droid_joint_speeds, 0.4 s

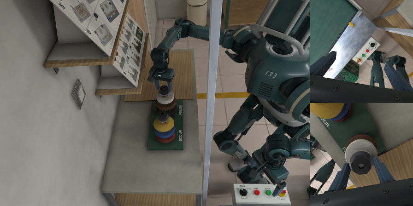R joints 99 49 -88 96 -82 99 2, 476 -244 996, -1 0 -100, 72 -69 -1, 53. L joints -14 109 24 120 110 -89 36, 349 361 1012, 0 0 -100, 0 -100 0, 110. Torso joints 346. Base. Camera 768 636 1906, -17 -65 -74, -92 38 -12

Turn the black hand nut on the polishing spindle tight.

[-0.04, 0.01, 0.05, 0.01, -0.03, 0.02, -2.07, 0.52, 0.00, 0.00, 0.00, 0.00, 0.00, 0.00, 0.00, 0.00, 0.000, 0.000, 0.000, 0.000]
